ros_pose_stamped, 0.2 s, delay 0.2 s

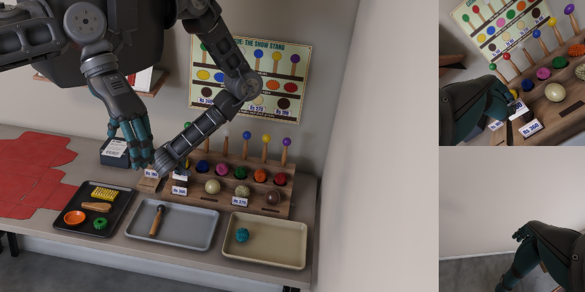R 422 -201 668, 0 0 -100, 100 0 0, 96, tips 15 -12 123, 21 106 124, 4 106 125, -13 107 122. L -39 309 126, -20 26 -94, 55 -76 -33, 0, tips 16 -49 121, 21 -64 126, 4 -65 125, -10 -40 66. Base. Camera 1092 -641 1170, -60 60 -53, 68 73 7
right_pose: {position: {x: 0.4218, y: -0.2006, z: 0.6677}, orientation: {x: -0.707, y: -0.707, z: 0.000, w: 0.000}}
right_gripper: {position: 0.0960}
right_thumb: {thumb_x: 0.0149, thumb_y: -0.0120, thumb_z: 0.1231}
right_index: {index_x: 0.0211, index_y: 0.1057, index_z: 0.1242}
right_middle: {middle_x: 0.0039, middle_y: 0.1063, middle_z: 0.1253}
right_ring: {ring_x: -0.0125, ring_y: 0.1067, ring_z: 0.1216}
left_pose: {position: {x: -0.0393, y: 0.3091, z: 0.1259}, orientation: {x: -0.938, y: -0.304, z: 0.054, w: 0.159}}
left_gripper: {position: 0.0002}
left_thumb: {thumb_x: 0.0160, thumb_y: -0.0493, thumb_z: 0.1206}
left_index: {index_x: 0.0210, index_y: -0.0638, index_z: 0.1256}
left_middle: {middle_x: 0.0037, middle_y: -0.0651, middle_z: 0.1254}
left_ring: {ring_x: -0.0099, ring_y: -0.0403, ring_z: 0.0659}
base: {forward: 0.0000, left: 0.0000, turn_left: 0.000}

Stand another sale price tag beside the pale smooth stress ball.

right_pose: {position: {x: 0.4218, y: -0.2005, z: 0.6677}, orientation: {x: -0.707, y: -0.707, z: 0.000, w: 0.000}}
left_pose: {position: {x: 0.0462, y: 0.3561, z: 0.1137}, orientation: {x: -0.938, y: -0.304, z: 0.053, w: 0.160}}
left_thumb: {thumb_x: 0.0164, thumb_y: -0.0535, thumb_z: 0.1189}
left_index: {index_x: 0.0211, index_y: -0.0599, index_z: 0.1245}
left_middle: {middle_x: 0.0038, middle_y: -0.0636, middle_z: 0.1248}
left_ring: {ring_x: -0.0099, ring_y: -0.0404, ring_z: 0.0664}
base: {forward: -0.0002, left: -0.0001, turn_left: 0.000}
